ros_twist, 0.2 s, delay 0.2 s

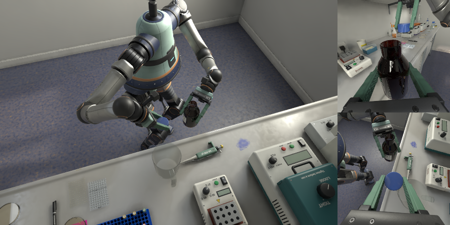R 317 -424 1143, 33 47 -82, 83 -55 1, 46. L 381 -297 1060, -10 -95 -28, -99 11 0, 69. Camera 551 -821 1891, -26 50 -83, 89 46 0

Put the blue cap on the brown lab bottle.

right_twist: {linear: {x: 0.097, y: 0.200, z: 0.053}, angular: {x: -0.03, y: 0.02, z: 0.60}}
right_gripper: {position: 0.036}
left_twist: {linear: {x: 0.000, y: 0.000, z: 0.000}, angular: {x: 0.00, y: 0.00, z: 0.00}}
left_gripper: {position: 0.060}
